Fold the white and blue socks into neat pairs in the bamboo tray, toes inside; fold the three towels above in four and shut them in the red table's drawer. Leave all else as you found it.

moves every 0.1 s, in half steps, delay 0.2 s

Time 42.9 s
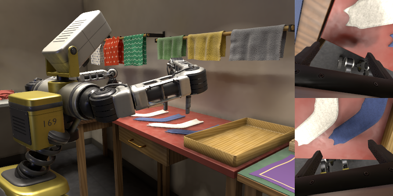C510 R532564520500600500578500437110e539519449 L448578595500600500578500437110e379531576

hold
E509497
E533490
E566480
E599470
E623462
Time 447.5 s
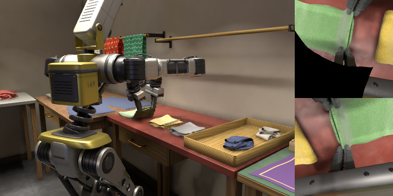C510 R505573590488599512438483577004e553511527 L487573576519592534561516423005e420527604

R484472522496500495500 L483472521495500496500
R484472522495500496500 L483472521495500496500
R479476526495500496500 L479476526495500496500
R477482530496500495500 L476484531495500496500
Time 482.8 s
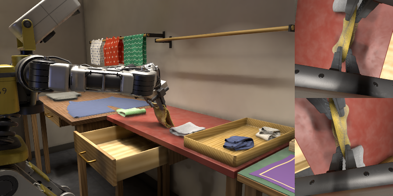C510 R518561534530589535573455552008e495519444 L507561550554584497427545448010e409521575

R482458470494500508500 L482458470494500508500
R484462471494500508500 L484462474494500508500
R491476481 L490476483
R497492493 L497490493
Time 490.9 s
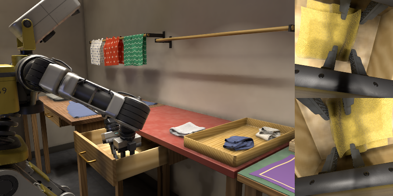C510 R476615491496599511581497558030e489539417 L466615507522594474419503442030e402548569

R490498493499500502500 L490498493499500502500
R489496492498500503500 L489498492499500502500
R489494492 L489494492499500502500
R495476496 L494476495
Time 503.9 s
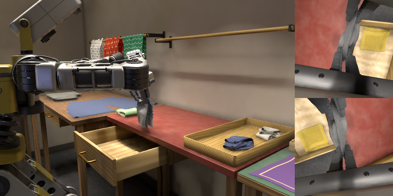C510 R495552520522593528577465554008e490513433 L485552536547588490423535446009e406516588

R439518529 L441518530
R441518530 L441518530
R441518530 L441518530
R445520527 L445520527
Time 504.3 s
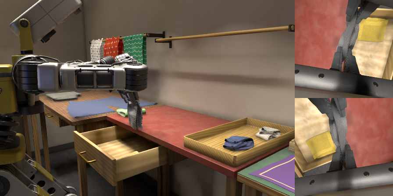C510 R483556526522593528577465554008e489515442 L473556542547588491423535446009e393518594

R464530517500498500500 L464532517
R486542504501498498500 L486544506503500499500
R498550499502500496500 L500550500504500497500
R501550498502500496500 L500550500502500496500
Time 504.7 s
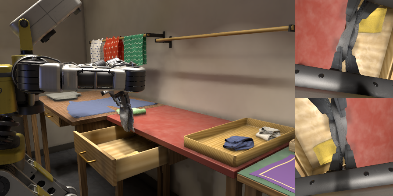C510 R475562530523593529576465554008e488518447 L465562546547588491423535446009e384521597

R498548499504500497500e499520493 L498550499502500496500
R499550497504500497500 L498548499504500497500
R499550497502500496500 L498548499504500497500e496516498
R500548500502500496500 L500548500502500496500e494516499
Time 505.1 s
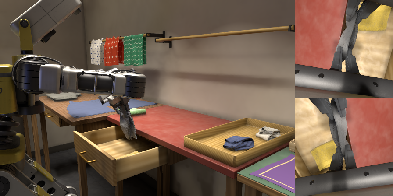C510 R475573530525592531575461553008e487523446 L465573546549587493424539447009e383526597

R506544506502500496500 L506546506502500496500
R513542509502500496500 L511542508502500496500
R515540510502500496500 L515540510505500496500
R511538508502500496500 L513538509
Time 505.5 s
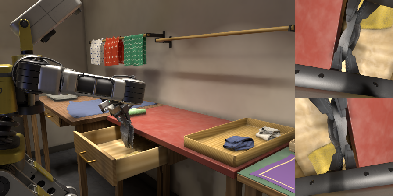C510 R476583531528591532574459553008e486528446 L466583547551586494425541448009e382530596

R498534499500500500500 L500536500500500500500
R485532490497500505500 L485532490495500504500
R479532484496500507500 L476532485494500506500
R477534483495500509500 L476532485495500509500
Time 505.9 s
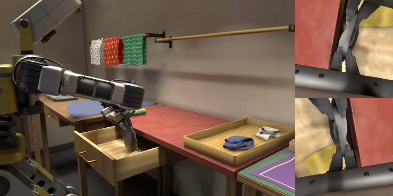C510 R476591531527591532575459553008e485532446 L466591547551586494425541448009e382533595

R477532483494500508500 L477532483494500511500
R478530482493500510500 L477530483493500510500
R476528481492500511500 L475530482493500510500
R476530481492500511500 L475530482492500511500
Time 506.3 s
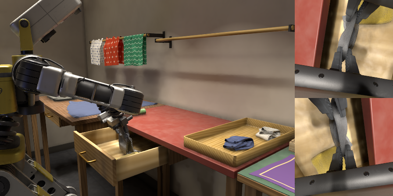C510 R471598527522593528577465554008e484536445 L461597543546588490423534446009e382536594

R478530482492500511500 L477530483492500511500
R477530483492500511500 L477530483492500511500
R475532482491500513500 L475532482491500513500
R474534482490500515500e495512502 L475534482490500515500
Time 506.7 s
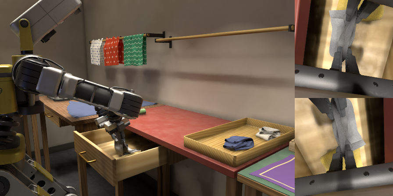C510 R466604524515596523579475556008e483539444 L456604540539591485421525444009e381539593

R475536482489500517500e495510502 L475536482489500517500
R477534483489500517500 L475534482490500515500
R482526486491500513500 L481526488492500511500
R489518492494500508500 L489518492495500509500
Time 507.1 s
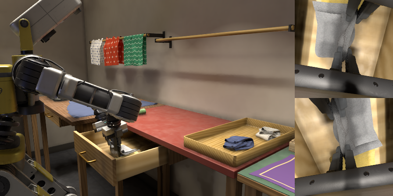C510 R461611520504599516581488557008e482542444 L451611536529593478419512443009e382541592

R491516495494500506500 L491514495496500507500
R491514495496500507500 L491514495496500507500
hold
R499502497
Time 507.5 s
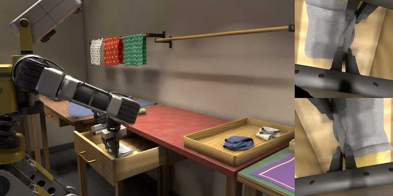C510 R459615518499599512582494558008e481544445 L449615534524594475418506443009e382542592

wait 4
L497502501
hold
hold
L500500500
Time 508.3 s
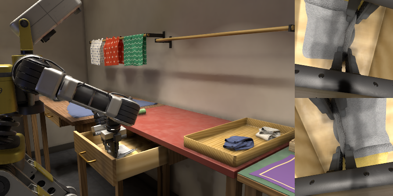C510 R459615518498599512582494557008e481544445 L449615534524594475418506443009e382542591

hold
R500500500498500499510 L500500500500500500510
R499500497497500501500 L496500498499500502500
R496500495498500504509 L495500497498500504507
R494500494498500504500 L493500496498500504500
R493500496498500504510 L494500494496500503510
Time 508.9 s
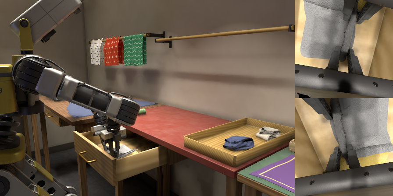C510 R459615518498599511582495557020e481544445 L448615534523594475418505443020e382542592

R493500496 L494500494e503494504
R493500496499500502500 L494500494499500502500
R492498494498500504500 L492498494499500502500
R489496494 L489496492498500504500
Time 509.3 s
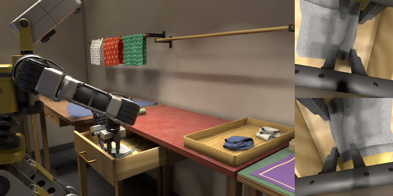C510 R457615517496599510582497557030e481545444 L447615533522594473418503443030e382542592

R489496492 L488496493
R489494492499500502500 L489494494499500502500
R494478494 L495478497
R500458500 L501458498
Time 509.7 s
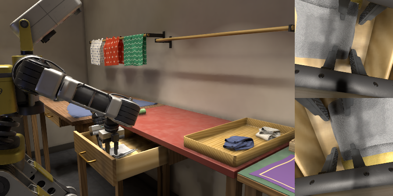C510 R455614515495599509582499557030e481545443 L444614532520594473418501442030e381542592

R504448502 L504448502
R504446505500498500506 L504444505500500500506
R509436518506498497500 L506436519508500497500
R512424533515500492512e513462505 L507424533517498493510
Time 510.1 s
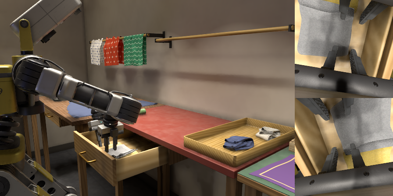C510 R455606515494599509582500558030e483540443 L444606532520594472418500442030e381537594

R515418540520500492500e513458505 L510418541520498492500
R514420541522498493506 L508420545520498492506
R514420541522498493500 L509420543522500493500
R513424536520498492500 L508424540520500492500
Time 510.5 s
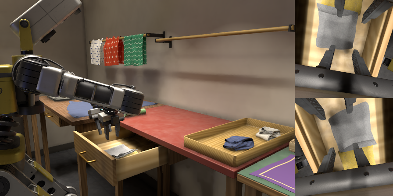C510 R458590522499598520581489558049e486533444 L446589539525596483419511442048e380529597

R508452523512500495500 L506452523512500495500
L502484510
L502500501502500501500
R500500500
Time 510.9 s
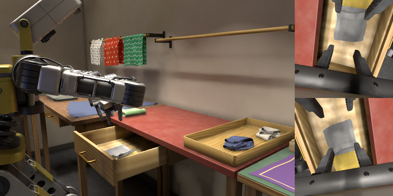C510 R460577528502595531580480557048e487529445 L447577545529596494420521444047e379524598

hold
hold
hold
B500500505
B500500519
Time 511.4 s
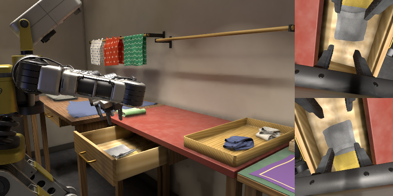C510 R460577528502595531580480556048e487529445 L447577545528596495420521444047e380524598

L499500502 B500500537
R499500502 L496500503 B500500551
L497500501500498500500 B500500556
R499500502 B500500551
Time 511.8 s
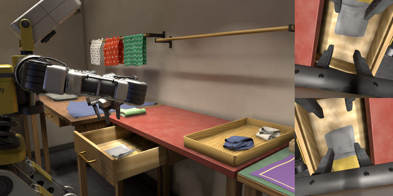C510 R455577534500595531576480562048e488529451 L442577550529596497424521438047e373524598

B500500537
B500500518
R501500498
R503500497 L503500500
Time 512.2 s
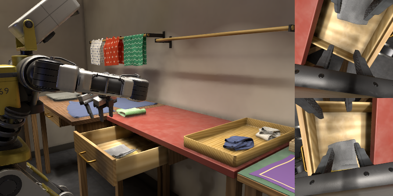C510 R446577544496595531567480572048e490529468 L430577558529596501434521428047e353524595

hold
hold
hold
R503496531504504498500 L506496531504504498500
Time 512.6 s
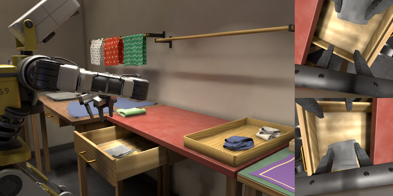C510 R446577544496595531567479572048e490529467 L431577558529596501434521428047e353524595

R506490562507508498500 L512490564507508498500
R507488576510510498500 L514488580508510499500
R507488573510510498500 L514488577510510498500
R508488572510508498500 L514488577510510498500
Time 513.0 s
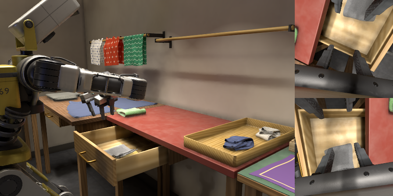C510 R447575554499594535570476567048e486528474 L433575569530595503430524432047e350522596

R507486573510508498500 L514488580510508498500
R507488573510510498500 L516488578510508498500
R507488573510510498500 L514488577510510498500
R507488573510510498500 L514488577508510496500
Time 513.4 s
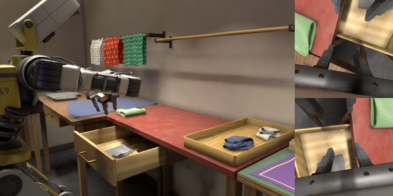C510 R449573569503591541574471561048e480527483 L436573585531595508426530439047e348520596

R510490573510508498500 L517490574508508496500
R526500563507506498500 L532500565
R543510554 L547512552503502500500e546500501
R553516552 L554518548
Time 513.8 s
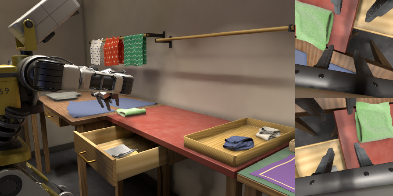C510 R451571584506589546577466555048e472526491 L440571601534593511424534445047e349520596

R550516549 L552516543
R530510530 L532512527
R512504510
hold
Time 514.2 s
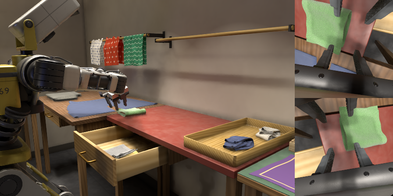C510 R461574594506589546577466554048e467526496 L450574609534594511423534446047e358521596

hold
hold
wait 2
R500502497
hold
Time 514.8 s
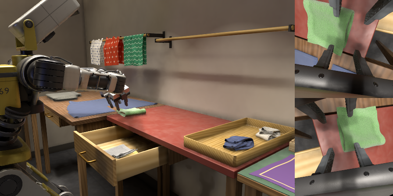C510 R461574594507588546577466554048e465526497 L450574609534593511423534445047e360521595

hold
hold
R509516508499500502500 L511516509499500502500
R518530515497500503500 L521532515497500503500
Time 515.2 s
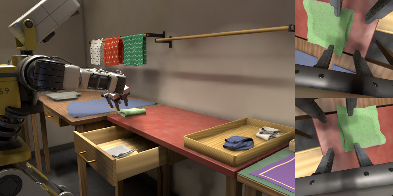C510 R461575594507588546577466554048e466526497 L450575609534593511423534445047e360521595

R522538518499500504500 L527542517497500503500
R520534517499498504500 L523538516497500503500
R512528510 L514530509
R503522503 L505522504
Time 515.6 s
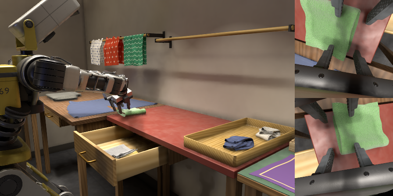C510 R465582597504589545577469555048e459527500 L455582613531595509423531445047e367524594

R500520500 L502518501
R502518501500502500494 L500518500500500500494
R503512503 L502512501
R503506503501500498492 L505506504500500500494
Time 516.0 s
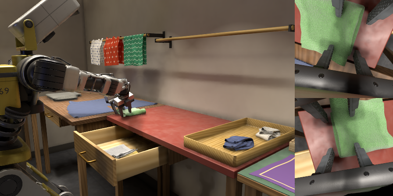C510 R466586597504589545578469555042e456529502 L456586613531595509423531445041e368526593

R506504505503500497500 L508502506503500497500
R508502506504500493494 L508502506506500492493
R509502508509500486500 L508502506510500488500
R509502505513500482496 L506502505511500483496
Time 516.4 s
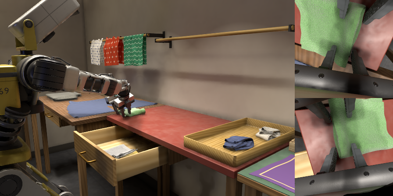C510 R467587598506589546577466555029e455529502 L457587614534594511423534445029e368527593

R507502504514500480500 L506500502513500482500
R506502502513500482496e527502486 L505500504513500482496
R505504504513500485500 L505502504511500483500
R507504504512500486493 L505502504510500485493e477500502
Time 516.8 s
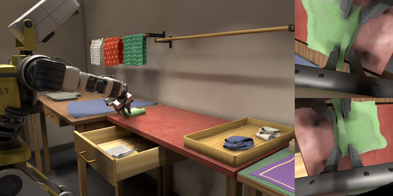C510 R468586599517582554571452551021e461531498 L458587615545587519429548449021e363528594

R506502505508500491500 L506502505508500491500
R506498505503500497494 L506498505503500497492
R506498505 L505498504
R505498504 L503498503500500500500
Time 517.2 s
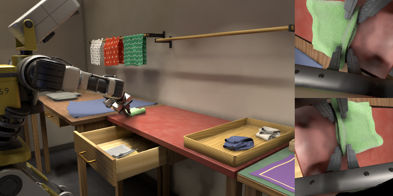C510 R469586600523578558568444548010e463531497 L459586616551582524433556452012e360528594

R503498503 L503500503
hold
hold
R500500500498500499495 L500500500500500500495
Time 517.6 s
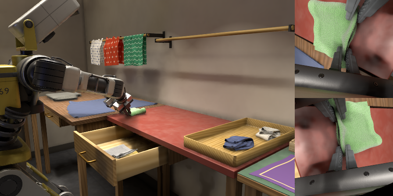C510 R470586600522578558568444548009e463531497 L460586616551582524433556452011e361528594

R500500500498500499495
L499502502500500500495
L499504502500500500495
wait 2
L500502500
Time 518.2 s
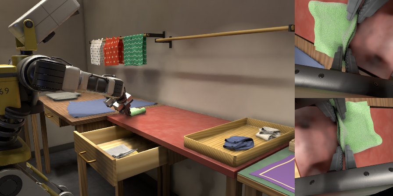C510 R470586600523578558568445548007e462531497 L460586616552582524433556452009e361528594

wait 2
R500490500 L498490499500500503500
R498478499 L496476499
R498470499499500502500 L496468499499500502500
R497468497 L498466499497502503500
R498464496499500504500 L500460497497502503500
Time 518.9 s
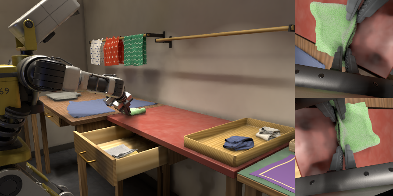C510 R469583600523578558568445549007e464529497 L459583616551583524432555451009e360527595

R499456494498500506500 L499456494496500505500
R499454494495500506500 L497452495495500506500
R497454495495500506500 L497452495496500507500
R497454495495500506500 L497452495496500507500
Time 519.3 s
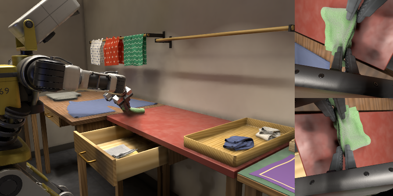C510 R469574599520580556570448550007e466525497 L459574615548585521430552450009e361523595

R498454490495500506500 L498454490495500506500
R495456481495500506500 L497456482494500508500
R493458471494500508500 L493456471494500508500
R493458465494500508500 L493456465495500509500
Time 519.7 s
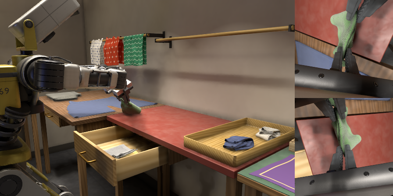C510 R468564597516583553572453551007e468520496 L458564613544588518428547449009e362518595

R491458464494500508500 L490458465495500509500
R493458465494500508500e525474479 L491458464494500508500e506472499
R494462466494500508500 L491462467494500508500
R497476479 L495476481
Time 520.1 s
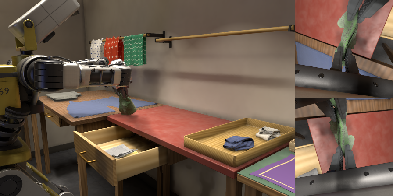C510 R467556591512585551574458553007e473517493 L457556607540590516426542447009e363515596

R498492493497500503500 L498492493497500503500
hold
R500500500
hold
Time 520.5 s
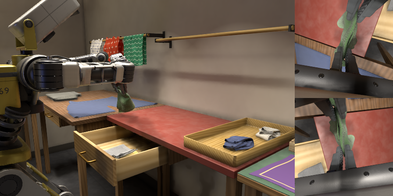C510 R466551587509587548575462554007e476514490 L455551602537592513425538446009e364512596

hold
hold
hold
hold
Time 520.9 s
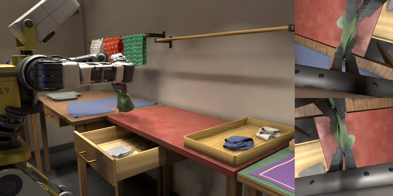C510 R466551587509587548575462554007e476514490 L455551602537592513425538446009e364512596

hold
hold
hold
hold
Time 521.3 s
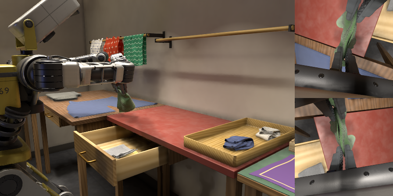C510 R466551587509587548575462554007e476514490 L455551602537592513425538446009e364512596

hold
hold
hold
R495500475 L495500478499500502500
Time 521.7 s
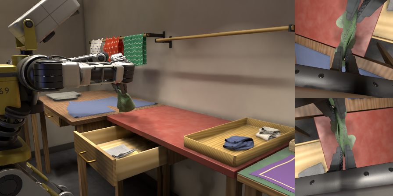C510 R466551587509587548575462554007e476514490 L455551602537592513425538446009e364512596

R488500451499500502500 L490500453497500503500
R487500440497500503500 L486498442
R486502442496500505500 L485500443496500505500
R485502443 L485500443
